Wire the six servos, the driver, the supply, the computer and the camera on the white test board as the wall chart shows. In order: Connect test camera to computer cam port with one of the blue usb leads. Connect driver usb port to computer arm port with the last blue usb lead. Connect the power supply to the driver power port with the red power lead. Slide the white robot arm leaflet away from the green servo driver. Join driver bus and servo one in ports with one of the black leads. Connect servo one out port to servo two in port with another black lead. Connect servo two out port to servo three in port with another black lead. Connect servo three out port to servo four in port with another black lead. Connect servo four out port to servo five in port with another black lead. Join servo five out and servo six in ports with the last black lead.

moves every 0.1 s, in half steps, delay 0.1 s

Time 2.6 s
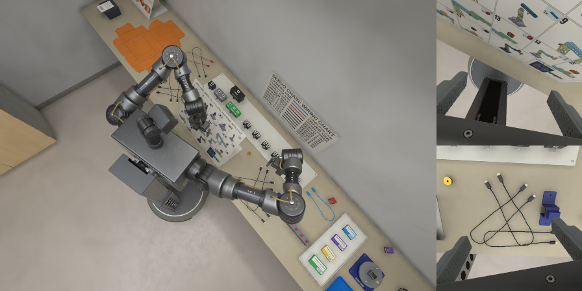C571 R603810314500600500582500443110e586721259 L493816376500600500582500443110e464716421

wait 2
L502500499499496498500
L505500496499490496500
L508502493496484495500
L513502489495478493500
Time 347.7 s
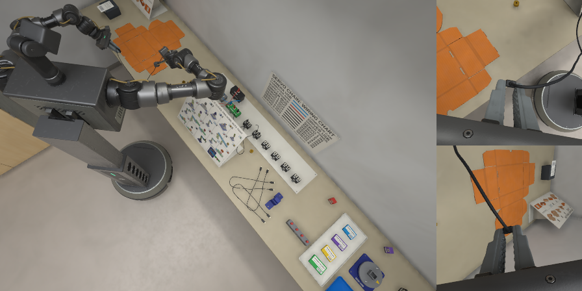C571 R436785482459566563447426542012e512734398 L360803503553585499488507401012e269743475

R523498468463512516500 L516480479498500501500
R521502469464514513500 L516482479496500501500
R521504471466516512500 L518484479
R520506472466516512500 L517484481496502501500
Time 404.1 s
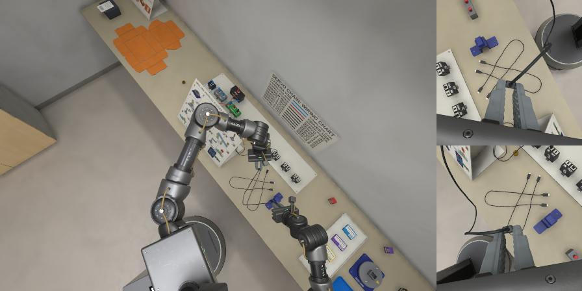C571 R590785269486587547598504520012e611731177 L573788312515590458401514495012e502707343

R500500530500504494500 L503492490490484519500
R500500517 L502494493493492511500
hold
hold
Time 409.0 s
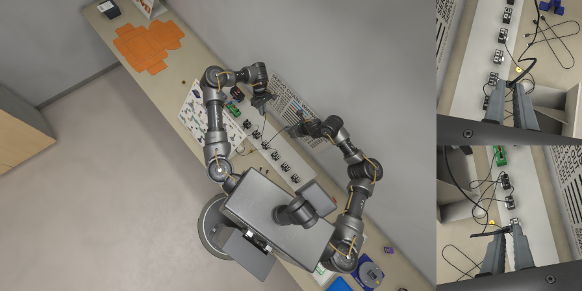C571 R613785369470588537578500563012e673729298 L582786392530588463423500437012e508707387

hold
hold
R514508497502500499500 L518506498
R530518495 L541512496
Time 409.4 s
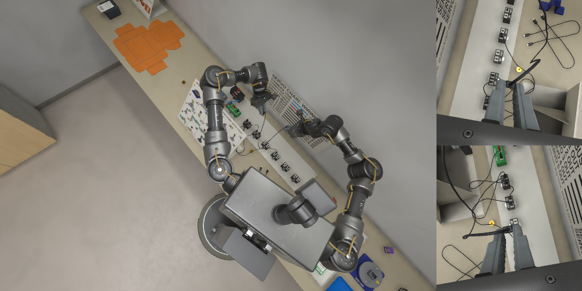C571 R613785370470588537578500563012e673729298 L582786392530588463423500437012e508707387

R550528492502500499500 L568522494
R563534492502500499500 L584526497
R569534490 L592530496
R567530486 L590528495
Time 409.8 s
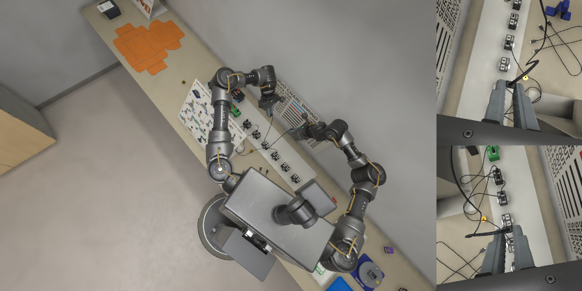C571 R624791369471588538577498563012e678732294 L596791391529588463423499437012e520709388

R566526482 L587528494
R565524479498500501500 L583528495
R557518481 L573524497
R546514486496500501500 L558520496
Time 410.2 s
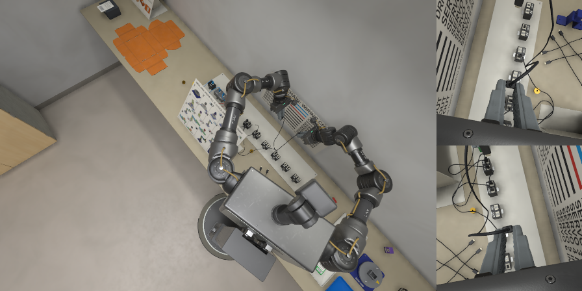C571 R637796365471588537577499563012e686736287 L614797390530588463423499437012e538714386

R526508490 L535510498
hold
hold
hold
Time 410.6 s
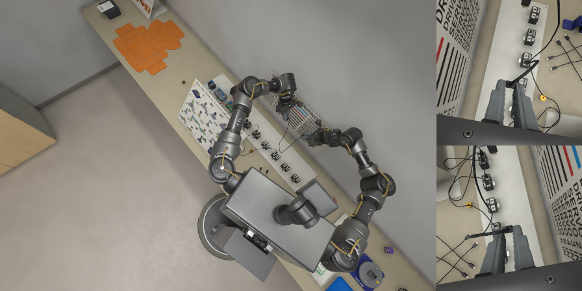C571 R642798364470588536577500563012e689737284 L620799390530588463423500437012e547716384

L497500499500498500500
hold
hold
hold
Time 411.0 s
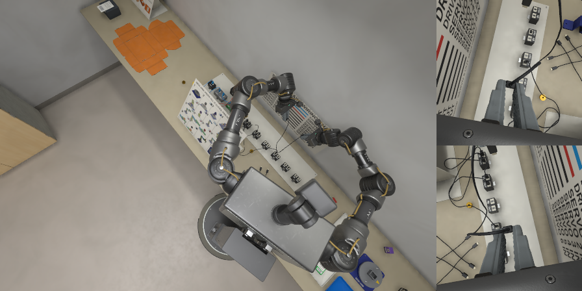C571 R642798364470588536577500563012e689737284 L620799390530588464423500436012e546717384

hold
hold
hold
R500522500504498501500 L500524500
